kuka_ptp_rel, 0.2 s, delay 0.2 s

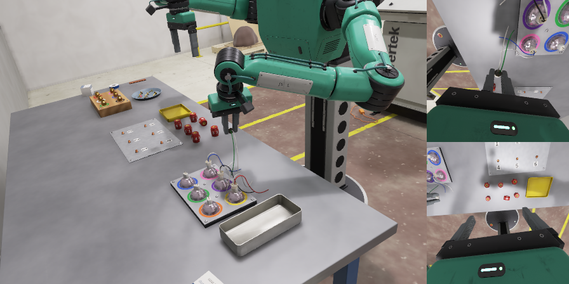R joints 107 20 -89 90 -74 97 -109, 577 -28 308, 0 0 -100, 0 -100 0, 110. L joints 63 43 -54 90 87 -100 111, 621 248 126, -11 -29 -95, 94 -35 0, 16. Torso joints 645. Camera 1097 952 537, -45 -76 -47, -82 56 -13

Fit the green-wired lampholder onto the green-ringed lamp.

R: PTP_REL {A1 -0.02, A2 0.00, A3 -0.02, A4 0.05, A5 -0.02, A6 -0.04, A7 0.04}
L: PTP_REL {A1 3.36, A2 -1.45, A3 -3.97, A4 -2.29, A5 -4.82, A6 0.00, A7 -5.38}
L: GRIP(0.0)
